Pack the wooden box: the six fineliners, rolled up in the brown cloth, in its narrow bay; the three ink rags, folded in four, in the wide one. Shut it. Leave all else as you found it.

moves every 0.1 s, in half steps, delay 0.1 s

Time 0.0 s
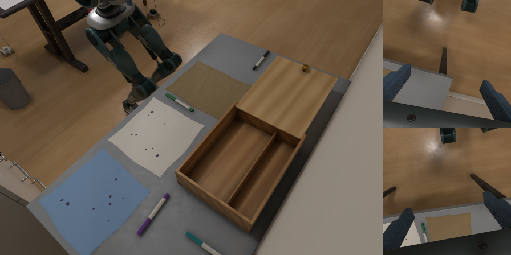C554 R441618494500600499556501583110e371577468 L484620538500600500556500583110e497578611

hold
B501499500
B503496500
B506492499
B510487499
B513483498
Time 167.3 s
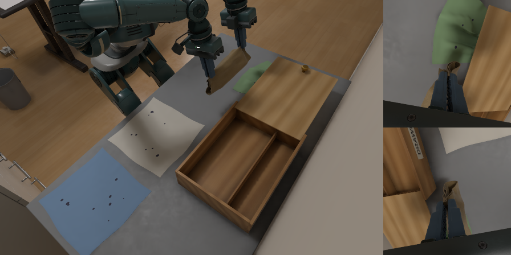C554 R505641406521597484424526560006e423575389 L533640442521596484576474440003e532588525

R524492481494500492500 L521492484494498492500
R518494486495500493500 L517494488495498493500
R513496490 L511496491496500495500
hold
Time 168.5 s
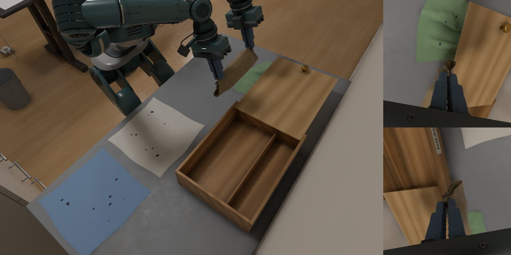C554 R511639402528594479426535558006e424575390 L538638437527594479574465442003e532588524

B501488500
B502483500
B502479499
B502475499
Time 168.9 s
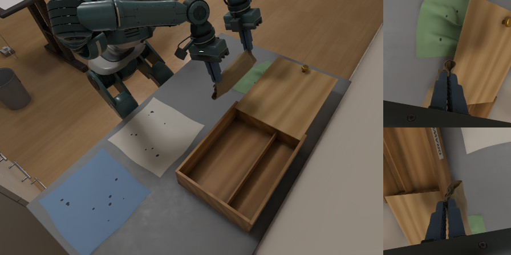C554 R508639398528594479426535558006e422575386 L536638434527594479574465443003e529588520

B503471499
B503468500
B503466500
B503465499
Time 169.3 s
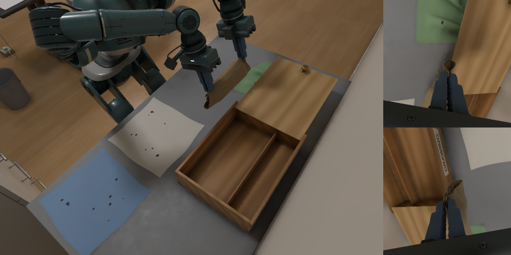C554 R502639387528594479426535558006e415575376 L529638423527594479574465442003e523588509

B504464499
B504463499
B504463499
B503465499
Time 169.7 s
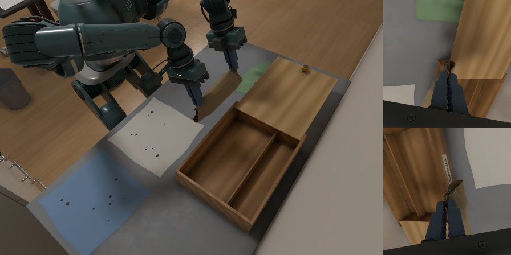C554 R493639373528594479426535558006e406575362 L521638409527594479574465442003e515588495

B503466500
B503469500
B503472499
B502476499
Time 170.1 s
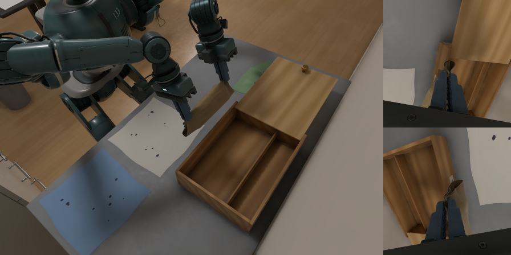C554 R485639361528594479426535558006e398575350 L513638397527594479574465442003e507588483

B502481499
B502485500
B501490500
B500495500
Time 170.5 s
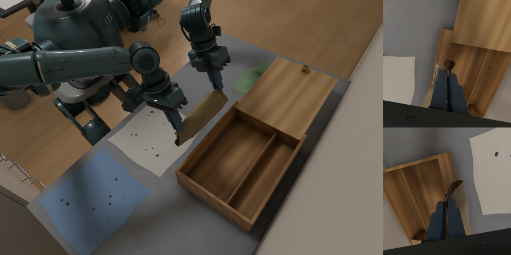C554 R480639353528594479427535558006e393575342 L508638389527594479574465442003e502588475

hold
hold
hold
hold
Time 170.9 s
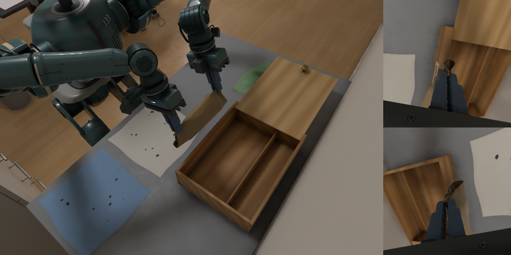C554 R479639352528594479427535558006e393575341 L507638388527594479574465442003e501588474

hold
hold
hold
hold
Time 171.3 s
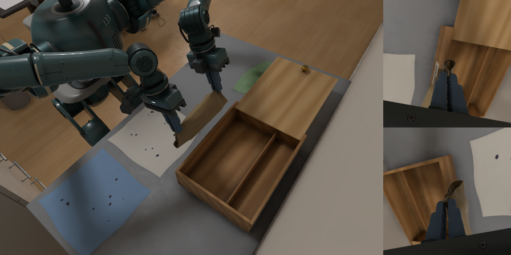C554 R479639352528594479427535558006e393575341 L507638388527594479574465442003e501588474

hold
hold
hold
hold
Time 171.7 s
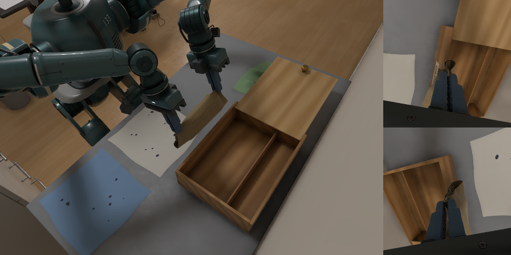C554 R479639352528594479427535558006e393575341 L507638388527594479574465442003e501588474

R507500495499500498500 L507500495499500498500
R513500490497500497500 L513498490498500496500
R519500483496500495500 L520498485496500495500
R524498481495500493500 L524498481495500493500
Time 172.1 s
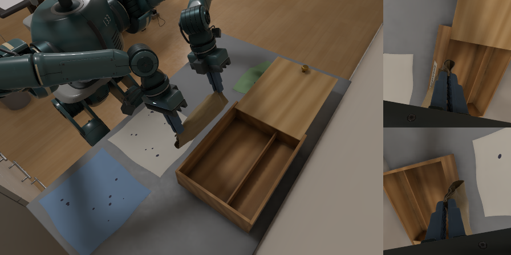C554 R481639351529593478427536558006e393576341 L508638387528593478573464442003e501588473

R527496477494500492500 L527500477494500492500
R527496477494500492500 L529498476494500492500
R527498477494500492500 L527496477492500492500
R527498477493500494500 L528496479492500492500
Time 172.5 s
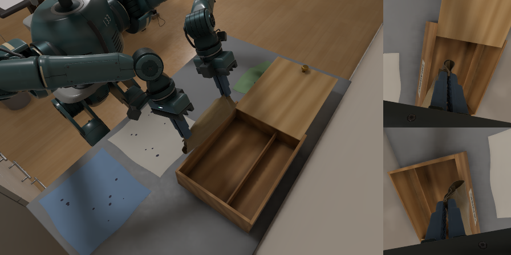C554 R486638347533591474429542556006e395577342 L514638382533591475571458444003e501589471

R527498477493500494500 L528498479494500492500
R527498477494500492500 L527498477494500492500
R527498477494500492500 L525498478494500492500
R527496477494500492500 L528498479494498492500
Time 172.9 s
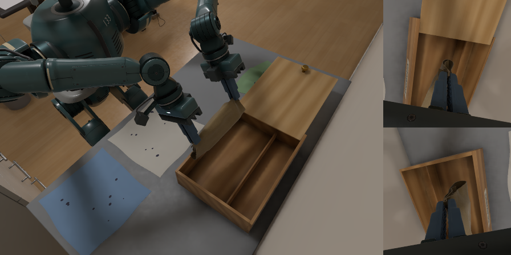C554 R492638342538588470431548554006e398578342 L520637377538588470569452446003e501590468

R528498479495500493500 L528498479495498493500
R527498477495500493500 L527498477495500493500
R527498477493500494500 L527500477494502492500
R525500478493500494500 L527500477494500492500
